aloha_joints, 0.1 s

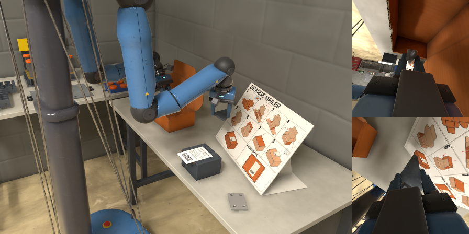R joints 15 -2 120 16 -106 -47, 447 -252 192, 25 20 -95, 62 -79 0, 52. L joints 2 1 98 40 -98 95, 444 87 129, 1 -63 -78, 100 1 0, 22. Torso joints 786. Base. Camera -408 -1016 725, 56 70 -44, 78 -62 3
[0.034, 0.015, 1.717, 0.691, -1.710, 1.660, 0.23, 0.260, -0.040, 2.100, 0.276, -1.847, -0.821, 0.56, 0.786, 0.000, 0.000, 0.000]

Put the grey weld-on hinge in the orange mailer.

[-0.016, 0.114, 1.500, 0.681, -1.648, 1.543, 0.00, 0.259, -0.041, 2.103, 0.277, -1.848, -0.820, 0.45, 0.786, 0.000, 0.000, 0.000]
